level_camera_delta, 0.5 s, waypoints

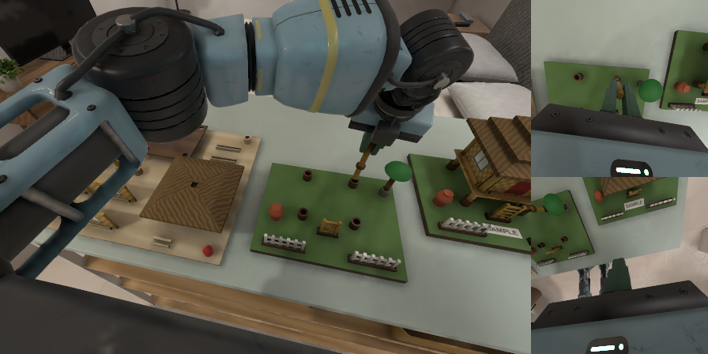R 404 185 148, 1 100 0, 98 -1 -21, 0. L 209 323 337, 9 96 26, 94 0 -35, 11. Base. Head 11 51. Camera 464, 0 78 63, 100 0 0

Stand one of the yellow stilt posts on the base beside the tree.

R500500500501499501501 L504502500500500500489 B500500500
